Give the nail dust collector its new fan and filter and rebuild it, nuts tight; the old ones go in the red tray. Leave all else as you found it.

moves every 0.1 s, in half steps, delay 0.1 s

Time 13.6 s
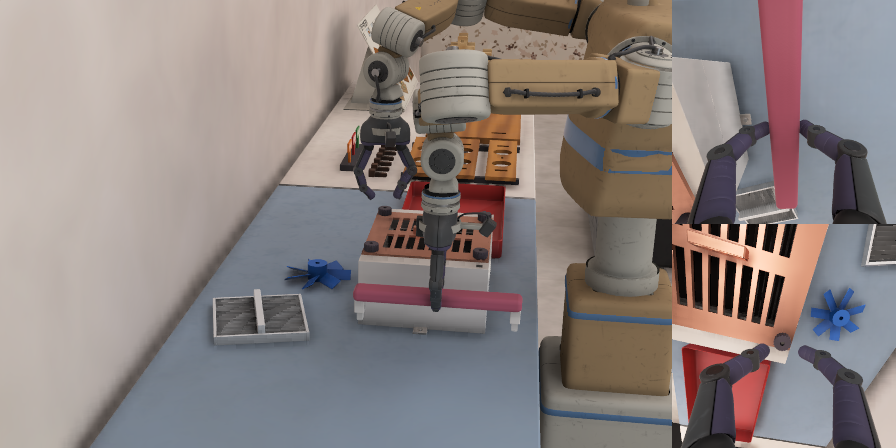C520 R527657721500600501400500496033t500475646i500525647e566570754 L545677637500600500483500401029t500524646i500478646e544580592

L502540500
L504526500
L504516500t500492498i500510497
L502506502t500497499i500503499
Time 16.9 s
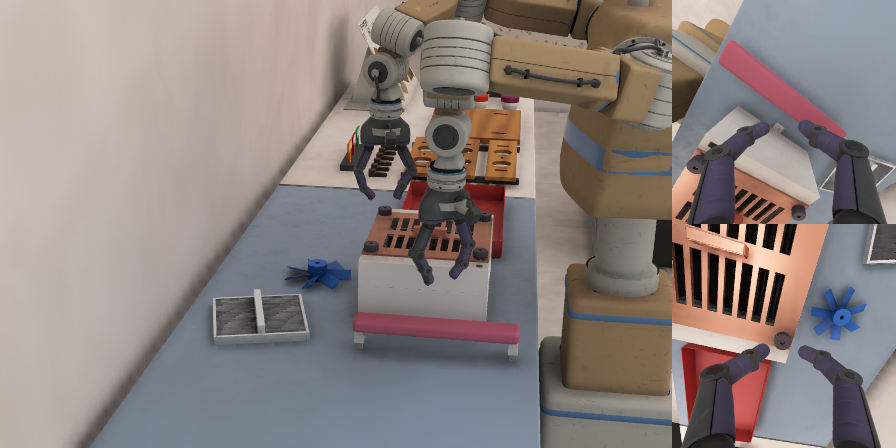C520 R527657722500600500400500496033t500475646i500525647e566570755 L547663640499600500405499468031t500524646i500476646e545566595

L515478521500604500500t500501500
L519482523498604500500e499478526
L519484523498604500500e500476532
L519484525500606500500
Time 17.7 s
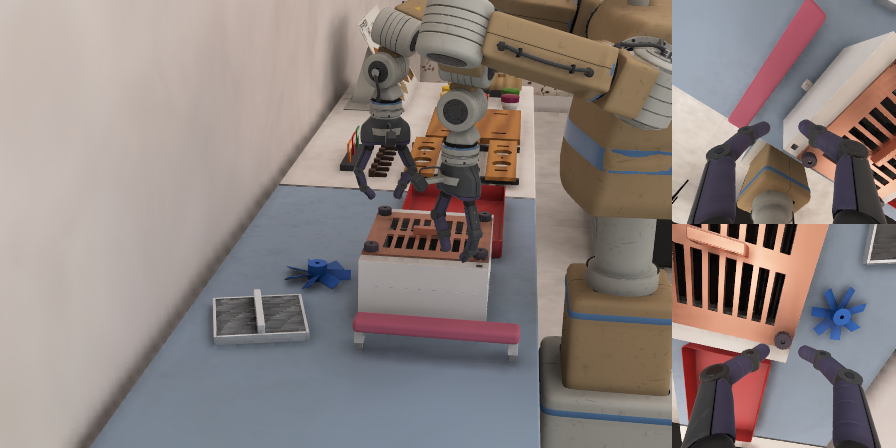C520 R527657722500600500400500496033t500475646i500525647e566570755 L554657650500600500468500595033t500525646i500476647e545559606

L521496527500604500500e502488532
L521496525500606500500
L521496525500604500500
L519498527500604500500
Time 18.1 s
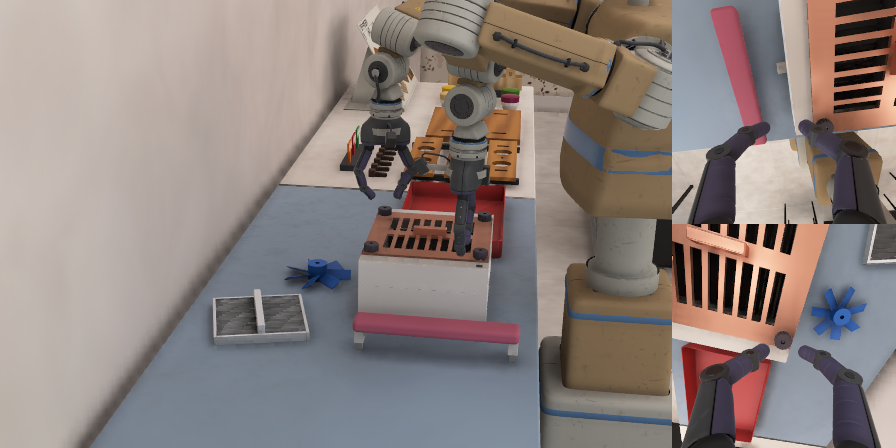C520 R527657722500600500400500496033t500475646i500525647e566570755 L558656655500600500545500589033t500525646i500476647e546557613

L519500527500606500500
L521498525500604500500e505492530
L521498525500604500500e506490532
L521500525500596500500e506494532
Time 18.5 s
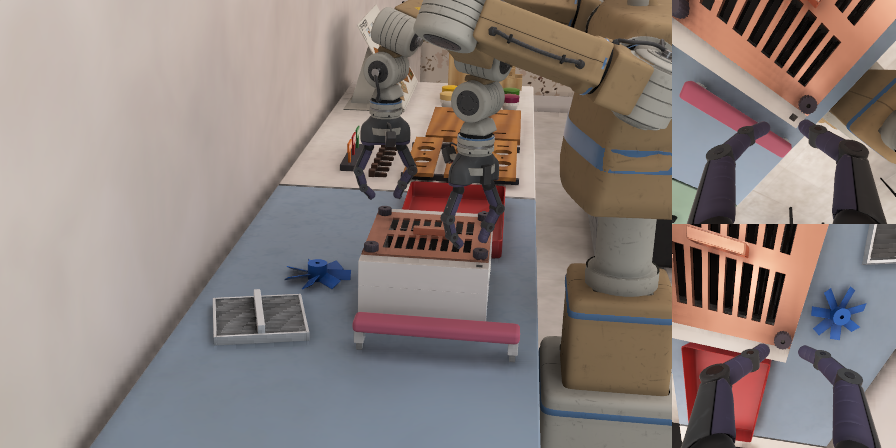C520 R527657722500600500400500496033t500475646i500525647e566570755 L562656661500600500595500531033t500525646i500476647e547556621

L519500525500584500500
L519500525500558500500
L517500521500532500500
L511498511500514500500
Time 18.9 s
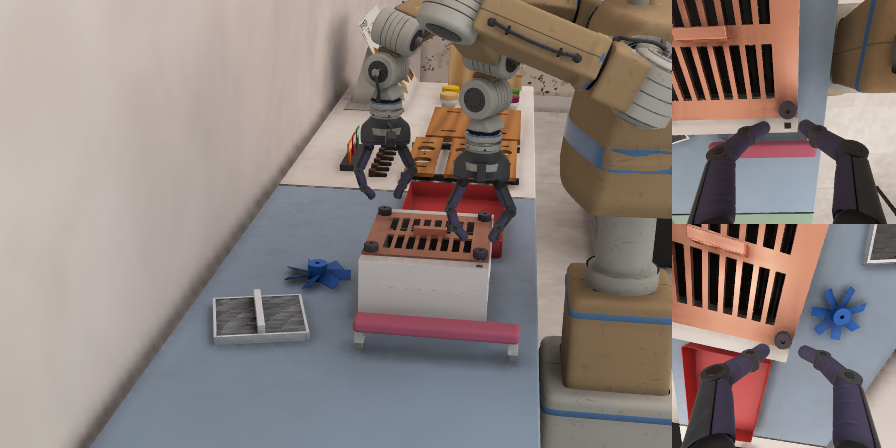C520 R527657722500600500400500496033t500475646i500525647e566570755 L565657667500600500598500478033t500525646i500476647e548555628

hold
hold
hold
L502498500
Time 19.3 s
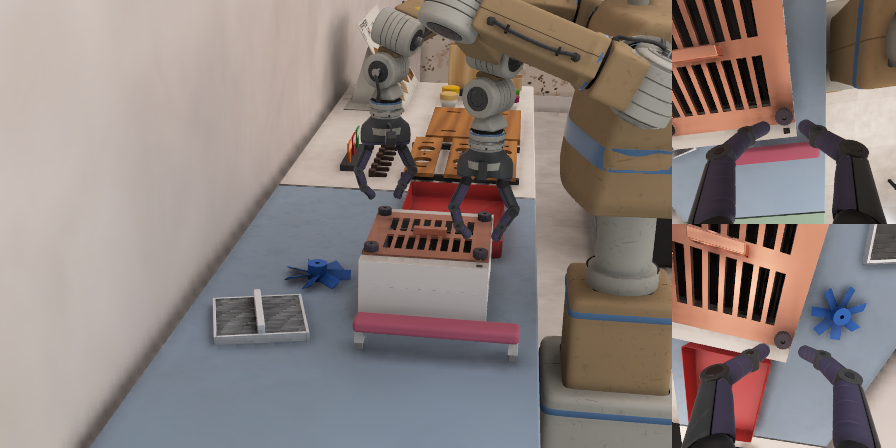C520 R527657722500600500400500496033t500475646i500525647e566570755 L566657668500600500597500474033t500525646i500476647e548555628

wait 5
L502498498
hold
hold
hold
R504504500500506500500 L502504500500504500500
R504512498500514500500 L502512500500510500500
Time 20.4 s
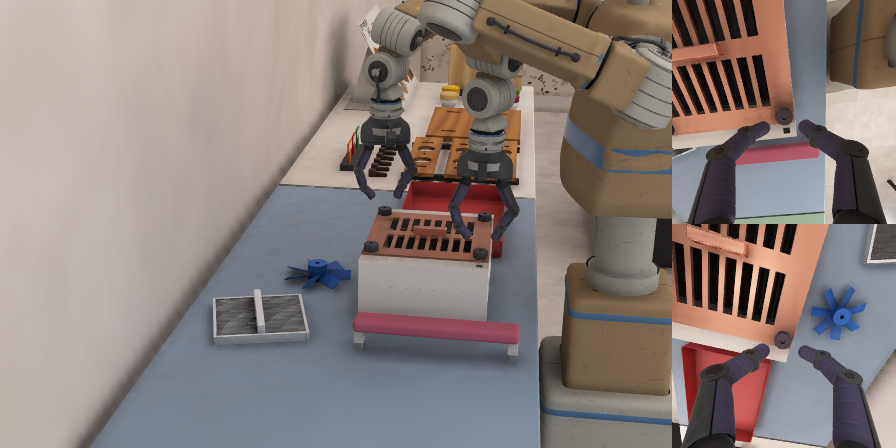C520 R527657722500600500400500497033t500475646i500525647e566571755 L566657667500600500597500474033t500525646i500476647e548556628

R504518498500524502500 L502520500500516500500
R504524500500532502500 L502524500500520500500
R504520500500526500500 L502520500500516500500
R504512500500516500500 L504512498500510500500
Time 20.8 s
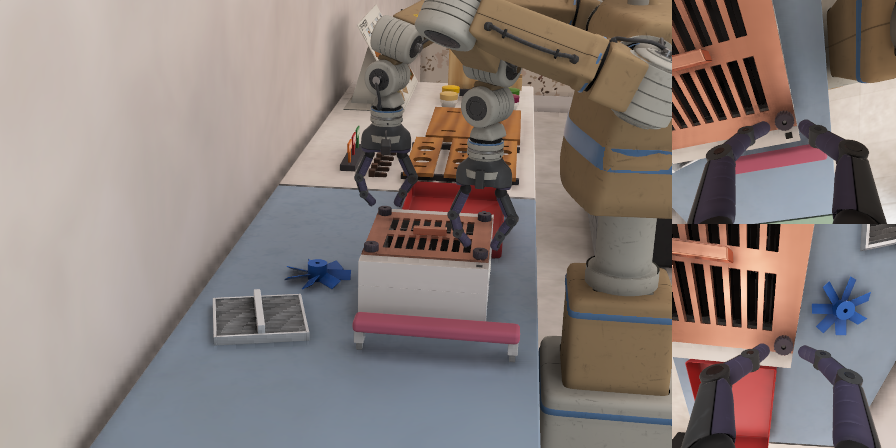C520 R528662722500600500401500516033t500475646i500525647e565575755 L566662668500600500593500462033t500525646i500476647e547559630

R504506500 L504506498
R504502500t500506500i500494500 L502502500t500494500i500506500
R504502500t500504499i500494499 L502500500t500495499i500506498
Rt500519493i500473489 L502500500t500482493i500527489
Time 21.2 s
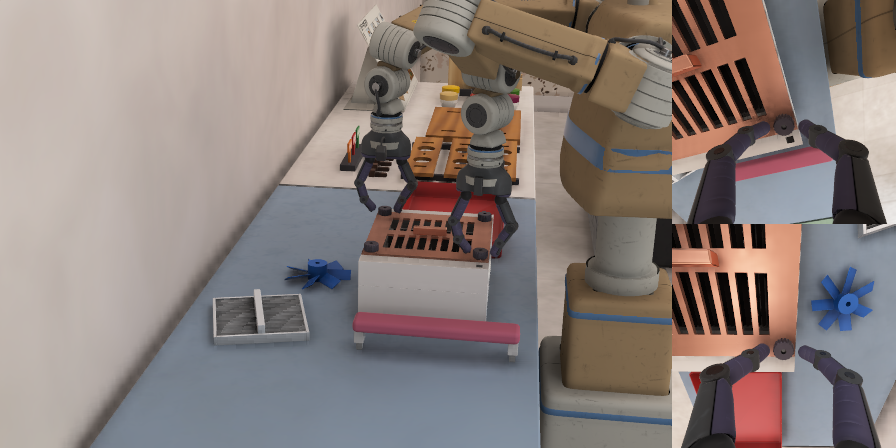C520 R528664722500600500402500520029t500478646i500523647e565576755 L566664668500600500591500460028t500523646i500478647e547560630

Rt500505500i500495500 Lt500496500i500505500
Rt500502500i500495499 Lt500498500i500504500
Rt500519492i500472487 Lt500481492i500527487
Rt500535479i500452465 Lt500465479i500547466
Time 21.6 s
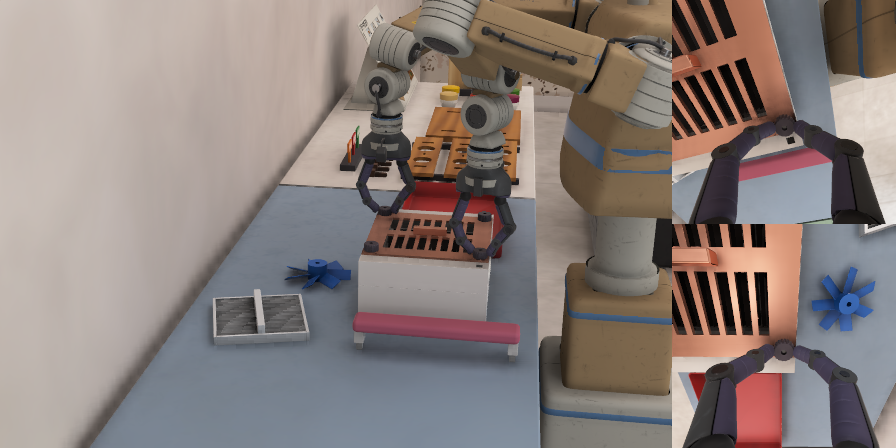C520 R528664722500600500402500520020t500481646i500518646e565576755 L566664668500600500592500460020t500519645i500483646e547561630

Rt500540472i500447454 Lt500460472i500552454
Rt500539473i500448455 Lt500461474i500551456
R502496498t500540473i500447455 Lt500461473i500552455
Rt500539473 Lt500462475
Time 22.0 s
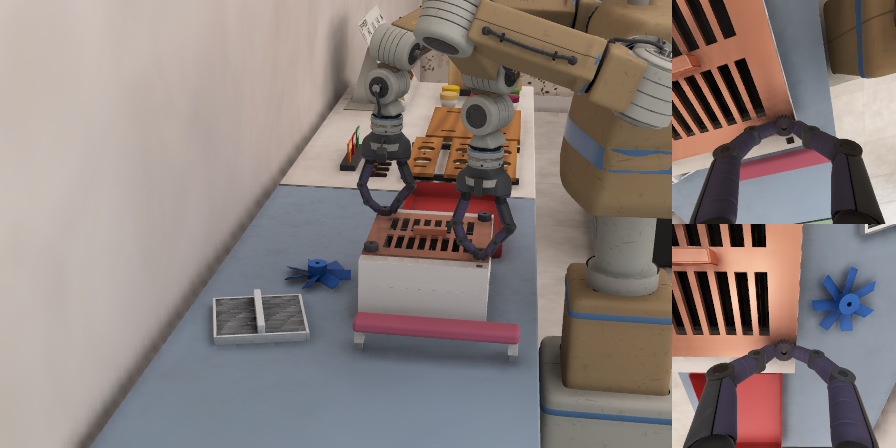C520 R528664722500600500402500520016t500484644i500516645e565576755 L566664668500600500591500460012t500513642i500485645e547560630

Lt500467477i500549458
hold
R502496498
hold
R502496498500492500500 L504506498500492500500
R502496498500476500500 L504506498500476500500
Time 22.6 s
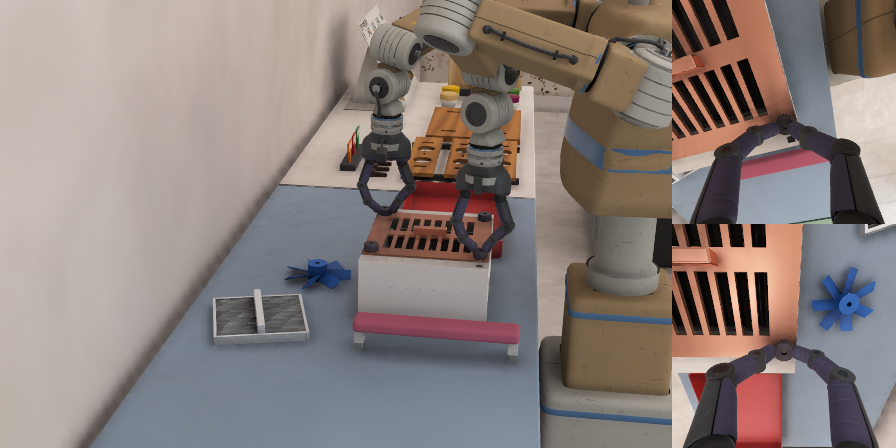C520 R528664722500600500402500520016t500484644i500516645e565576755 L566663668500600500592500460008t500512642i500488644e547560630

R502496498500454500500 L504506498500454500500
R502496498500428500500e500484494 L504506498500428500500
R502496498500412500500 L504506498500412500500
R502496498500408500500 L504506498502408500500
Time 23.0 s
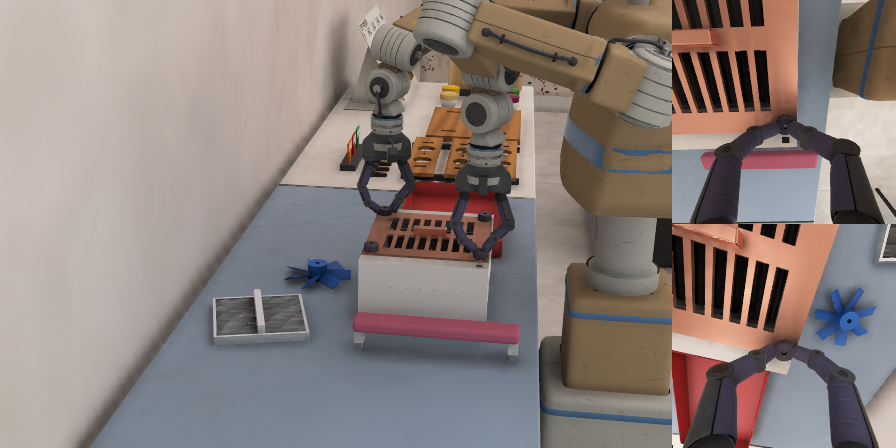C520 R528664722500600500402500478016t500484644i500516645e565573754 L566663668500600500600500501008t500512642i500487644e546562629

R502496498500404500500t500537476i500449459e503478488 L504506500502402500500t500468480i500547462e496514496
R502496498500396500500t500536477i500450461 L504506500500394500500t500470481i500545465
R502496498500390498500t500535478i500451463 L504506500500390500500t500471482i500544467
R502496498500388498500t500535479i500452464 L504506500500388500500t500472483i500543468
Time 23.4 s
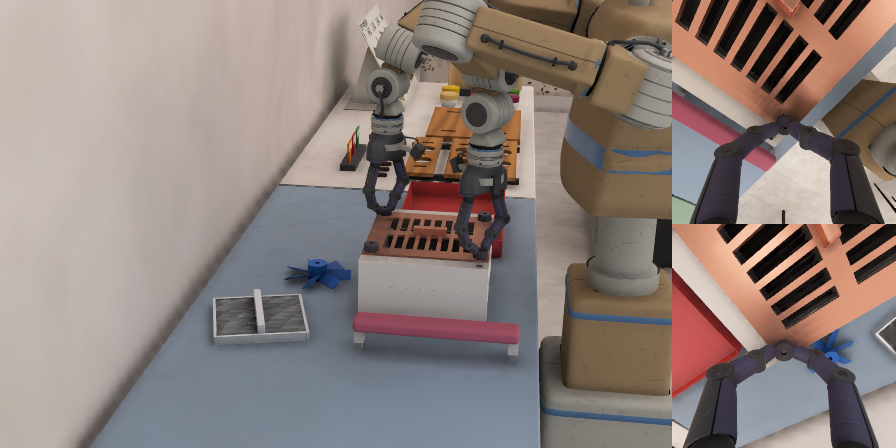C520 R528664722500600500453500412016t500483644i500516645e566569753 L566663667500600500565500576008t500512642i500487644e545564628

R502496498500388500500t500534479 L504506502500388500500t500473484i500542470
R502496498500388500500i500453465e500494492 L504506502500386500500
R502496498500388500500 L504506502500386500500t500474485i500541471
R502496498500390500500e500502500 L502506502500388500500
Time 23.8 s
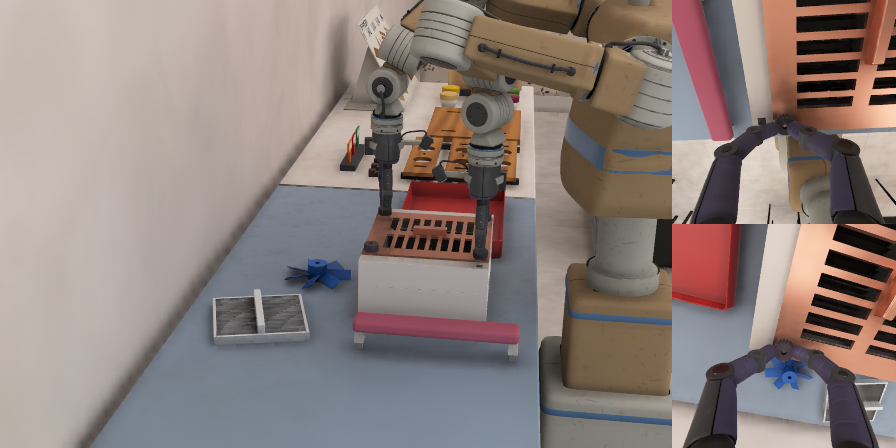C520 R528664722500600500523500403016t500483644i500516645e567566751 L566663667500600500498500600008t500512642i500487644e545567627

R502496496500388500500e498506498 L502506502500388500500i500541472e498514498
R502496496500388500500t500533480i500453466e500502498 L502506502500388500500
R502496498500390500500e500500498 L502506502500388500500t500475486i500540473
R502496498500388500500e500500498 L502506502500386500500
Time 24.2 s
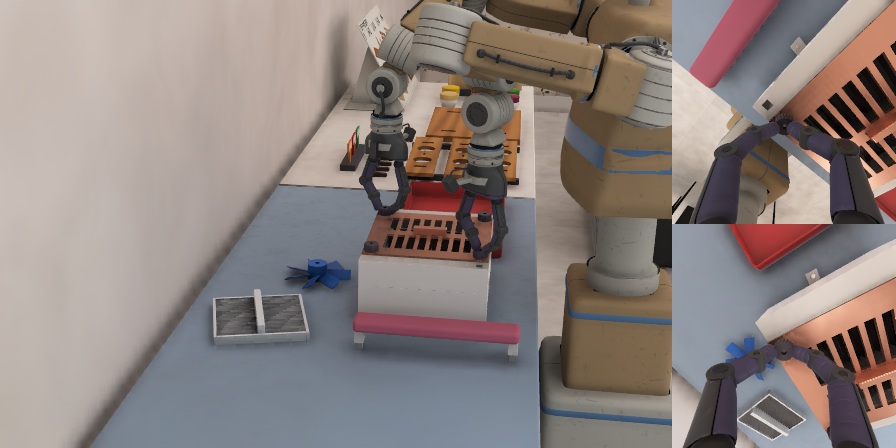C520 R528664722500600500588500452016t500483644i500516645e567566752 L566663667500600500425500566008t500512642i500487644e544568626

R502496498500388500500e500500496 L500506502500386500500t500476487i500539474e498508500
R502496498500386500500e500502496 L500506502500386502500e500496504
R502496498500386500500e498506496 L500506500500386502500t500477487i500538475
R502496498500388500500e498506496 L500506500500388500500t500478488i500537476
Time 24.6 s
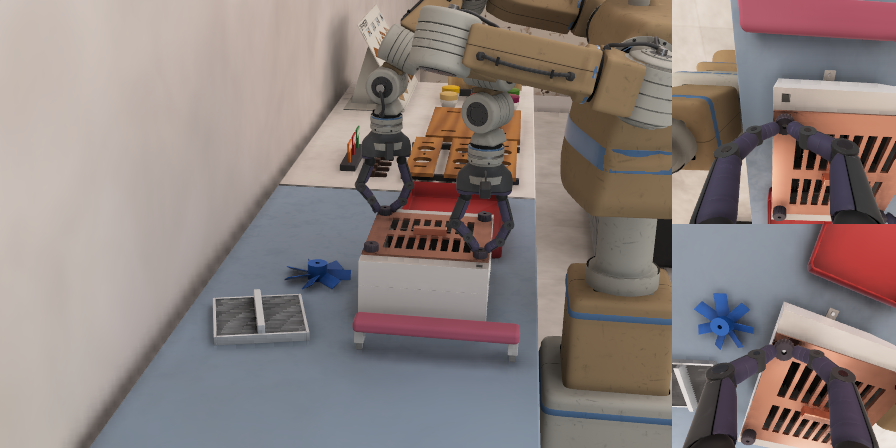C520 R528664722500600500594500534016t500483644i500516645e567566751 L566663667500600500401500487008t500512643i500487644e544568627

R502496498500390500500 L500506500500388500500i500536477
R504496498500390500500e500496498 L500506500500388500500e500506500
R504496498500388500500e500504502 L500506500500386500500t500479489i500535478e502492504
R502496498498388500500e500504504 L500506498500386500500
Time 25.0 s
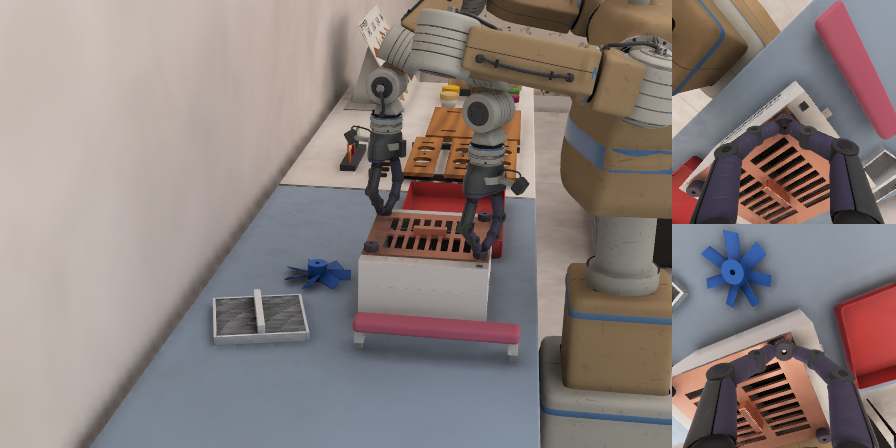C520 R528664722500600501537499593016t500484644i500516645e567566751 L566663668500600500443500418008t500512643i500487644e544568627

R502496498498390500500e500502502 L500506498500388500500i500535479
R502496498500390500500 L500506498500388500500i500534479
R502496498500402500500t500518492i500472487 L500506498500400500500t500482491i500531482
R502496498500422500500t500501500i500499500 L502506496502420500500t500493497i500516493
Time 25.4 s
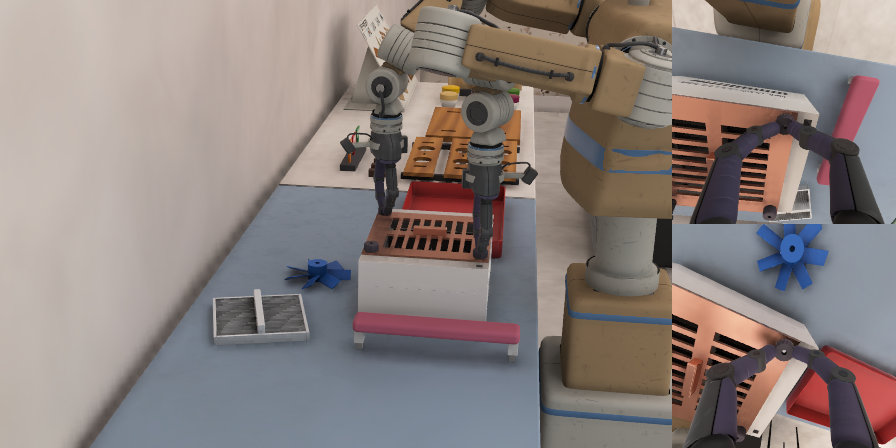C520 R528664722500600500458500591016t500484644i500516645e567564750 L566663668500600499521499402008t500512643i500488644e544570626

R502496498500466500500t500498500i500502500 Lt500507502i500496501
R502496498500516500500t500496500i500503500 L502506496500506500500t500512503i500489502
R502498498500562500500 L502506496500550500500t500514504i500487503e502498502
R504498500500592500500 L502506496500588500500t500516505i500486503
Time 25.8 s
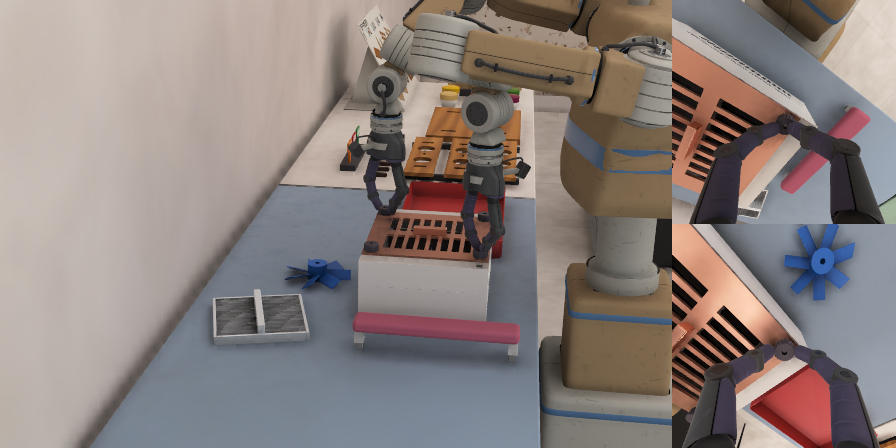C520 R528664722500600500448500586023t500480645i500520646e567565750 L566663668500600500536500407013t500513642i500483645e544570626

R504498500500606502500t500501500 L502506494500606502500t500517505i500494501
R502498500500612502500t500501500 L502506494500612502500t500519505i500499500e502492502
R502498498500612500500t500500501i500501500 L500506492500614500500t500520506i500502500
R502498498500612500500t500498501i500502500 L498508492498612500500t500521506
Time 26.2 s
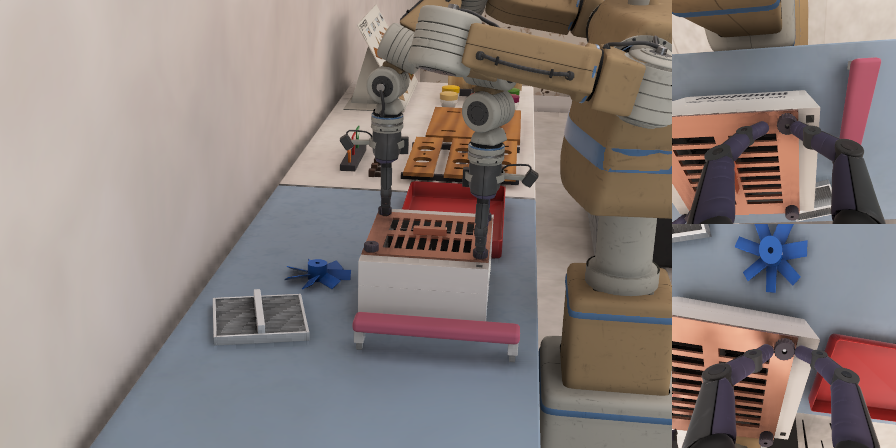C520 R528664722500600500525500597024t500480645i500520646e566569753 L566663668500600500461500408030t500521644i500475647e544568627

R502498498500612500500t500498501 L500502498500612500500t500502501
R504498500500612500500t500498500 L504496500500614500500t500492498e504484504
R504496500500610500500 L504496500500612500500t500490498
R504496500500608500500t500498500i500501500e498506496 L504498500500608500500
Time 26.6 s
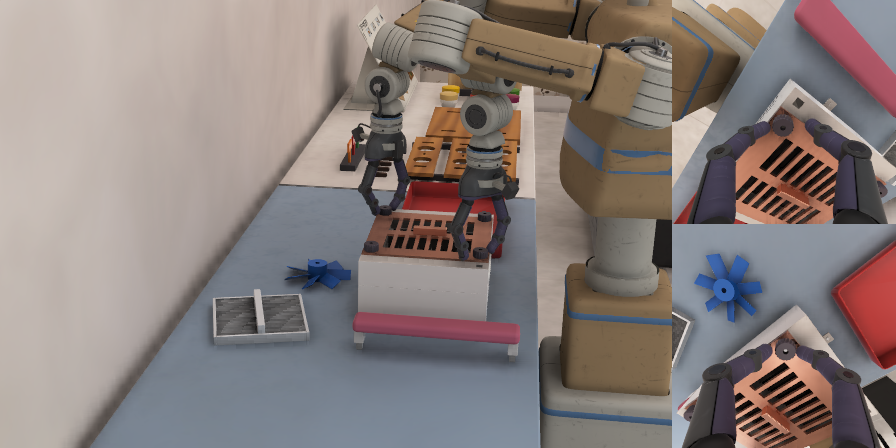C520 R528664722500600500589500546028t500478646i500522646e565574755 L566664667500600500405500468036t500529647i500476647e545565628

R504498500500612500500e500496494 L502498498500612500500
R502498498500610500500i500501501 L502498498502612500500t500498500
R504498498500610498500e498508494 L502498500502612500500
R504496500500612500500e500496492 L500496500500612502500
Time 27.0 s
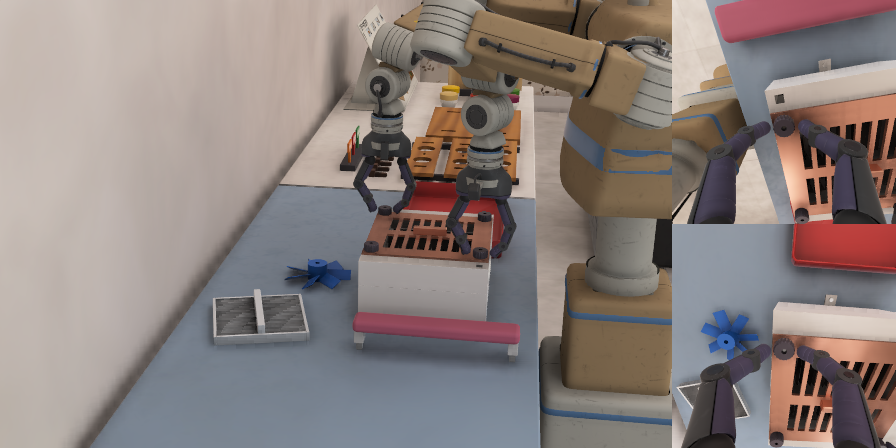C520 R528664721500600500594500466030t500476646i500523646e565575755 L566664667500600500413500549032t500524646i500476647e546563628

R502498500500612500500e500496492 L502498500500610500500
R504498500500610500500e500500492 L504498500500610500500
R504498500500610500500 L502498498500610500500
R502496500500610500500e498506498 L502498498500608500500e506486506
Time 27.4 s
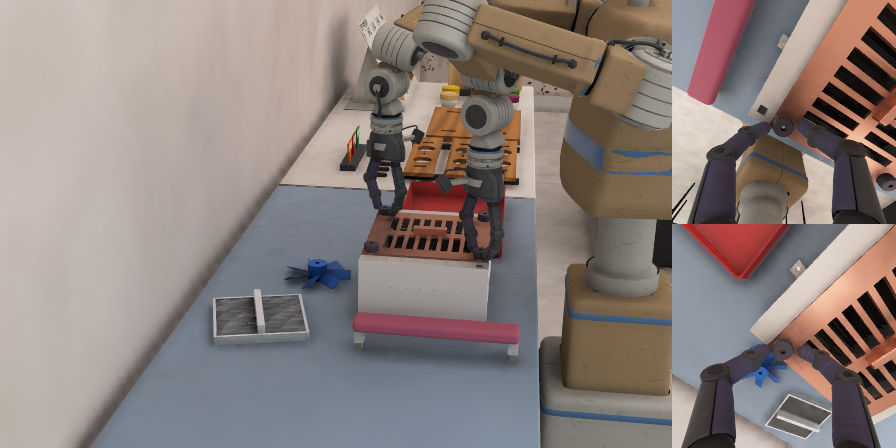C520 R528664721500600500537500407031t500476646i500523647e565574755 L566664668500600500479500598031t500524646i500476647e547561630

R502498500500612500500e498500496 L502498500500612500500
R502498500500610500500e500496492 L502496500500610500500
R504498500500610500500e500498494 L502498500502610500500
R504496500500610500500 L502498498502612500500
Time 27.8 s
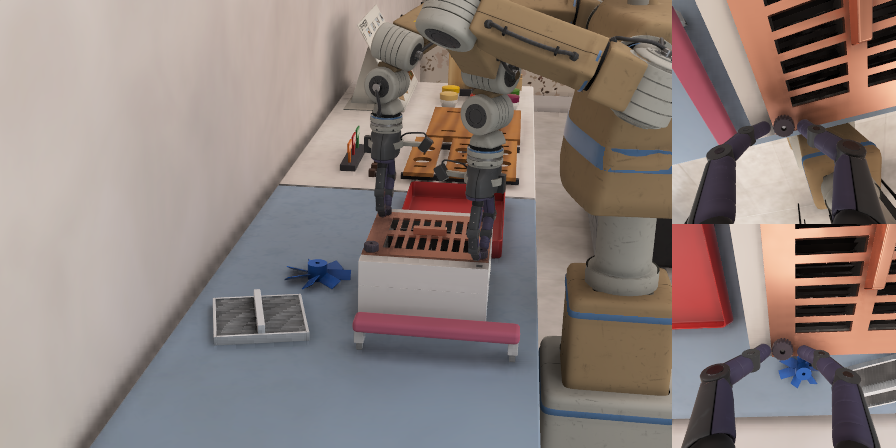C520 R528664722500600500455500411031t500476646i500523647e565574754 L566664668500600500558500581031t500524646i500476647e548558631

R502496500500610500500e498506500 L502496498500610500500
R504500500500610500500e500498494 L504498500500610500500
R504498500500612502500t500504501i500494500e500498498 L502498500500612500500t500494500i500505500
R504496500500612500500 L502498500500612500500
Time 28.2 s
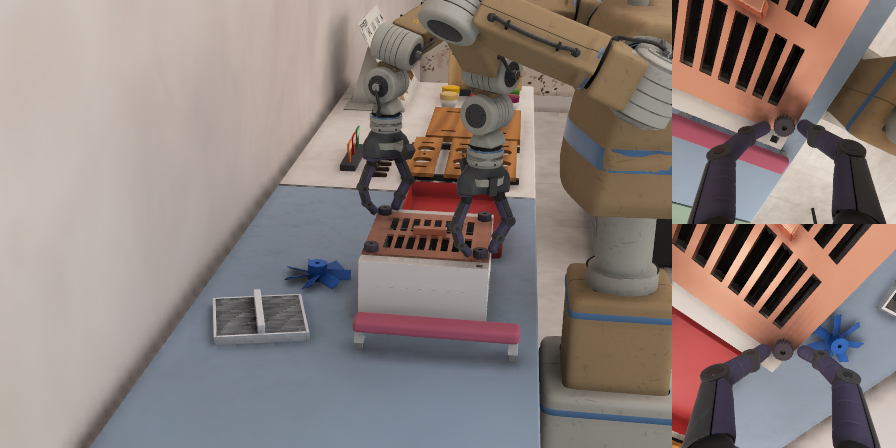C520 R528664722500600500404500473030t500476646i500523647e565574755 L566664667500600500599500511031t500524646i500476647e550555632

R502496500500586500500t500504500 L502498500500584500500t500494500i500505500
R504500500500542500500t500503500i500498500 L502500498500542500500t500499500
Rt500510497i500486495 Lt500492497i500511496
Rt500520492i500471486 L502496500t500483492i500524489
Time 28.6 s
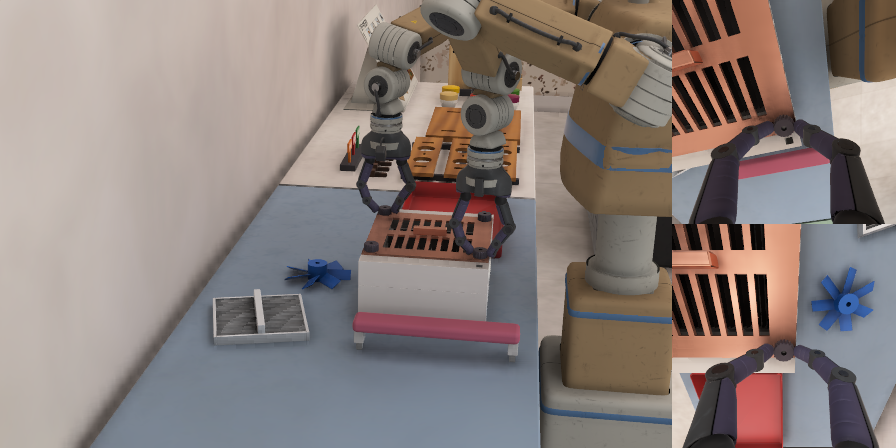C520 R528664722500600500403500523022t500481646i500519647e565576755 L566664667500600500592500462021t500519647i500481647e550554633

Rt500519491i500470485 Lt500476488i500532483
R502496500500474500500t500518492i500472487 L502496500500474500500i500530484
R504496500500430500500i500474488 L502496500500430500500t500476488i500532482
R502496500500400500500t500517493 L502496500500400502500i500533482
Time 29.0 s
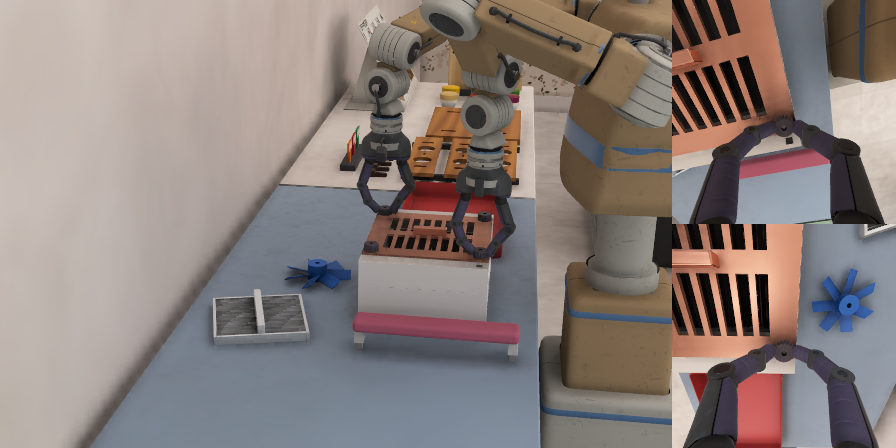C520 R528664722500600500400500508017t500483646i500517646e565575755 L566664667501600500597499476017t500517645i500483646e549555633

R502496500500390500500t500518492i500473487e503476488 L502496500500388502500t500476488i500534481e496510494
R502496500500390502500t500520491i500470485 L502496500500388500500t500475487i500534480
R502496500500388502500t500521490i500470484 L502496500500388500500
R500496500500390500500t500520491i500470485 L502496500500390500500e494510494
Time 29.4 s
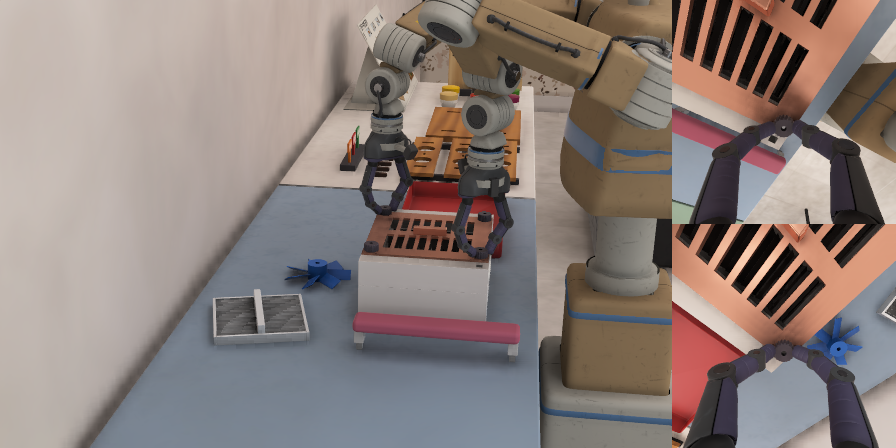C520 R528664722500600500433500425017t500483646i500516646e566570754 L566664668500600500578500563017t500516645i500483646e548558631

R502496498500388500500i500471486 L502496500500388500500
R502496498500388500500 L502496500500390500500t500474487i500536479
R502496498500388500500 L502496500500390502500
R502496498500390500500e500498492 L502496498500390502500e496506494
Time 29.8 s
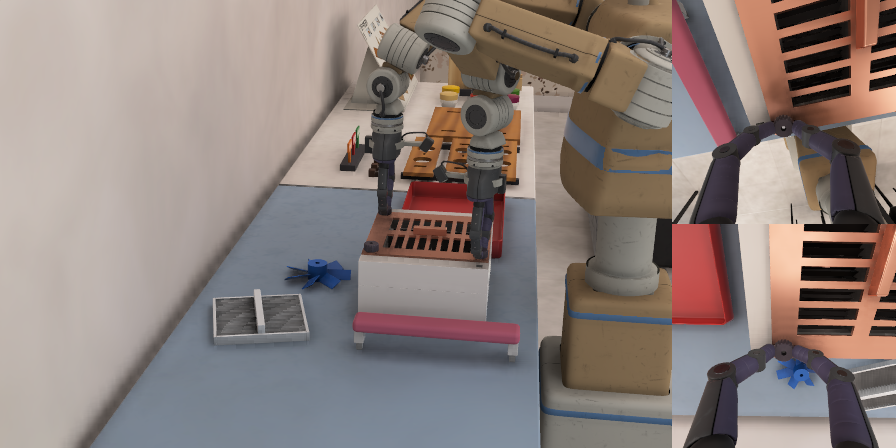C520 R528664722500600500501500400017t500483646i500516646e567566752 L566664668500600500516500599016t500516645i500483646e547561630

R502496498500388500500t500519492i500472487e498508498 L502496498500386500500t500475487
R502496498500388500500i500473487 L502496500500388500500
R502496496500388500500e500500498 L502496498500388500500
R502496496500390500500t500518492 L502496498500390500500
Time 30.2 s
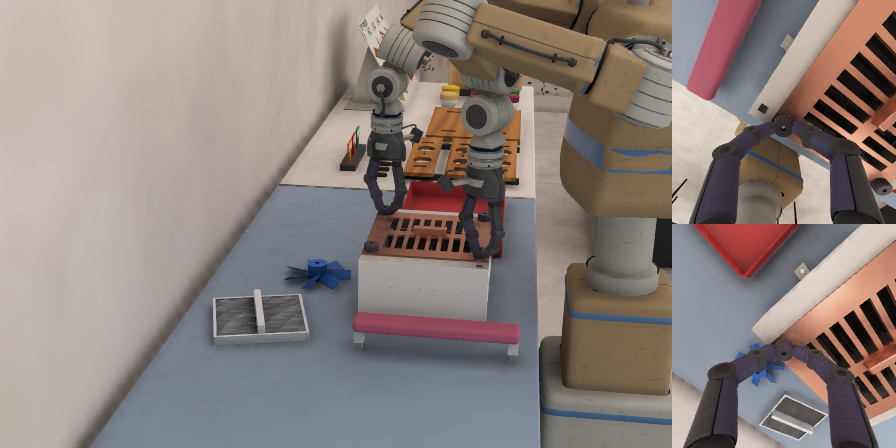C520 R528664722500600500575500434017t500483646i500516646e567566751 L566664668500600500437500578016t500516645i500483646e546563629

R502496496500388500500e498508498 L502496500500388500500
R502496496500388500500 L502496500500388500500
R502496496498388500500e498506498 L502496500500388500500e496508494
R502496496498388500500e498508498 L502496498500388500500
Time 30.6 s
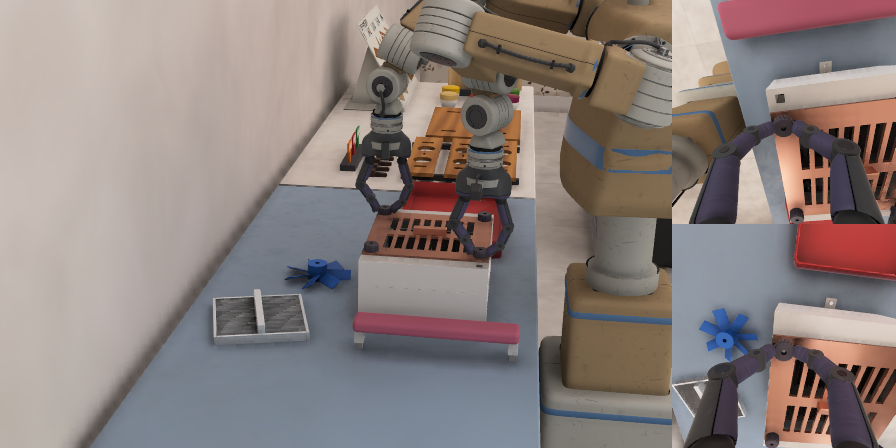C520 R528664722500600501599500511017t500483646i500516646e567566751 L566664668500600500400500505016t500516645i500483646e545565628

R502496496500390500500e500502498 L502494500500388500500
R504496496500388500500e500500494 L502496500500388500500
R504496496500386500500e500500498 L502496500500388500500
R504496496500388500500e498506498 L502496500500390500500
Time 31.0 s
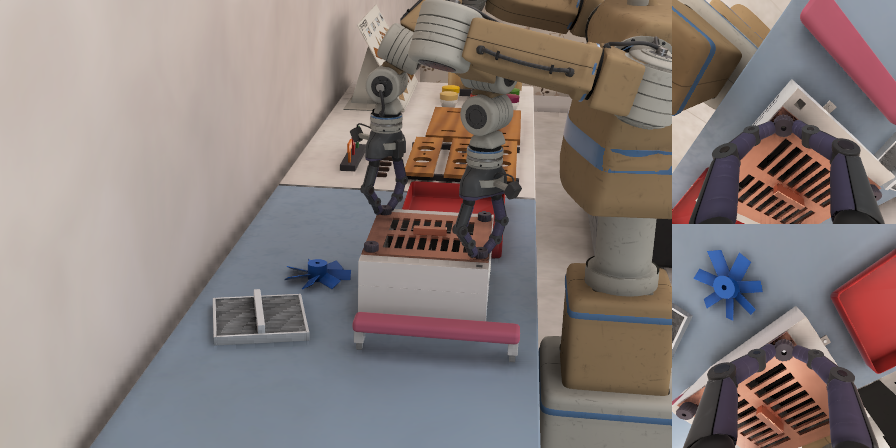C520 R528664722500600500558500582017t500483646i500517646e567566751 L566664667500600500430500429016t500516645i500483646e544568627

R504496496500390500500e498508498 L502496500500390500500
R504496496498388500500 L502494500500388502500
R504496498498390500500e500498496 L502496500500388500500
R504496498500400500500t500509497i500486495 L502496500500400500500t500487495i500519492
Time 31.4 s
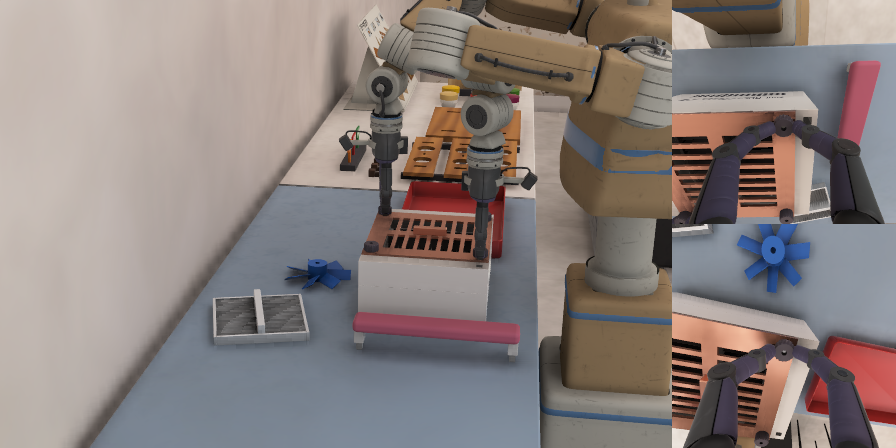C520 R528664722500600500479500598017t500483646i500517646e567565751 L566664667500600500505500400016t500516645i500483646e544570626

R504496498500422500500t500500501i500499500 L502494500500424500500t500499500i500501500
R504496498500464500500t500498500i500502500 L502496500t500502500i500498500
R504498500500514500500t500496500i500503500 L502496500500514500500t500504500i500496500
R502498500500560500500t500494499i500505499 L502498500500562500500t500503499e502486500
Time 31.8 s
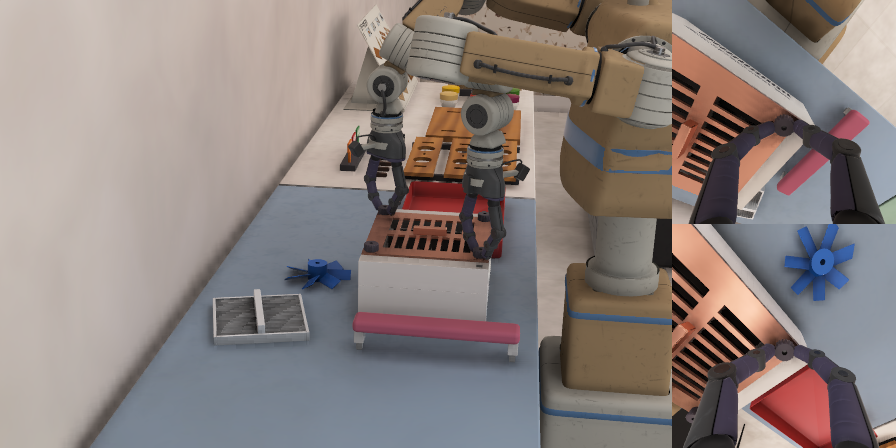C520 R528663722500600500440500580022t500481646i500520647e567564750 L566664668500600500546500411021t500519646i500481646e543571626

R502498500500592500500 L502498500500592500500i500497500
R504498500500604500500t500497500 L504496500500604500500t500501500
R504498500500610500500 L504498498500610500500t500502500i500498500
R504498500500612500500 L502498498500612502500t500502501
